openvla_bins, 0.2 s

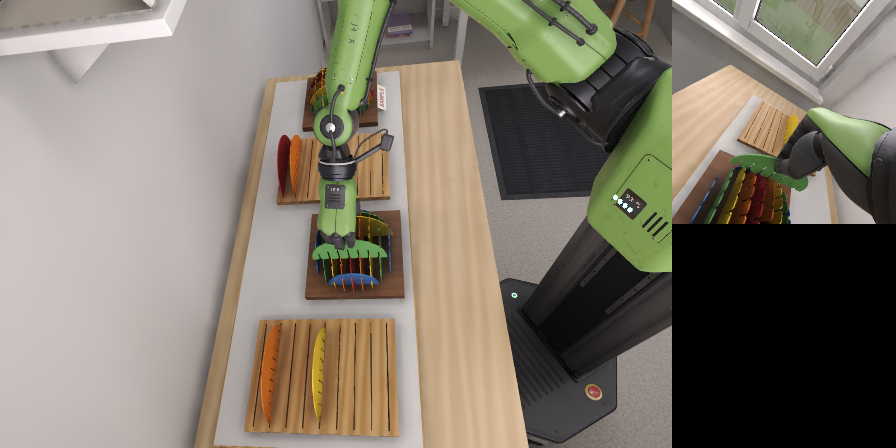R 27 32 758, 15 54 83, -17 84 -52, 0, tips 15 38 125, 17 50 125, 7 44 66, -11 42 59. Base. Camera 843, -15 -52 -84

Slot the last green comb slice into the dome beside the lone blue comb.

131 137 141 128 128 128 0 128 128 128 128 128 128 128 128 128 128 128 128 128 128 128
